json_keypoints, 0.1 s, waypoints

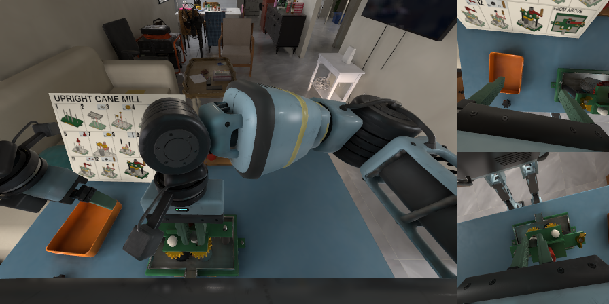R 266 63 189, -26 1 -96, 1 100 0, 17. L 342 311 185, 16 -2 -99, -18 -98 -1, 110. Base. Head 0 48. Camera 182 0 515, 67 0 -74, 0 -100 0
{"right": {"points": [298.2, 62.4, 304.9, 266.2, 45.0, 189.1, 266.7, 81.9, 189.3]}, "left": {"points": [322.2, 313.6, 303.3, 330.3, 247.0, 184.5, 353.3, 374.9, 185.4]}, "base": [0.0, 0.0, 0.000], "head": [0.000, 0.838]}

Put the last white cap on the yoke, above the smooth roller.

{"right": {"points": [298.2, 60.1, 302.9, 266.2, 51.3, 187.2, 266.7, 71.5, 187.3]}, "left": {"points": [322.0, 313.2, 303.4, 330.1, 246.6, 184.5, 353.0, 374.5, 185.5]}, "base": [0.3, -0.1, 0.000], "head": [0.000, 0.829]}
